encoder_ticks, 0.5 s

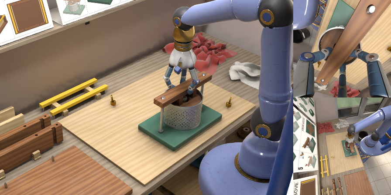R joints -7 2 -11 116 -1 64 0, 403 -28 173, -4 -2 -100, 100 -7 -3, 43, tips 0 -36 147, 21 15 145, -22 15 145. Torso joints 430. Base. Camera -342 1075 1020, 52 -64 -56, -76 -65 3
1967,2075,1922,3367,2037,2773,2050,43,0,-36,147,21,15,145,-22,15,145,430,0,0,2048

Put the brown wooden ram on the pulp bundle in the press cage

1968,2081,1922,3375,2039,2759,2049,28,0,-22,143,21,5,143,-23,6,144,430,0,0,2048
